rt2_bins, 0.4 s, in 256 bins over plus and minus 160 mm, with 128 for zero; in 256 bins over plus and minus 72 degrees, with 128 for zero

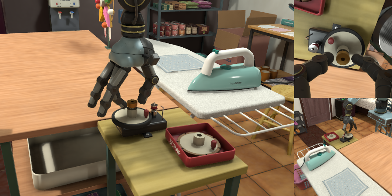R 635 154 100, 1 0 -100, -94 -34 -1, 35, tips 0 -31 175, 30 106 171, 0 28 178, -30 106 171. Camera 497 -562 432, 22 88 -41, 97 -23 4

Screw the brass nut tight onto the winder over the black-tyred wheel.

0 128 128 129 128 128 170 192 128 129 128 128 135 122 128 128 128 128 135 122
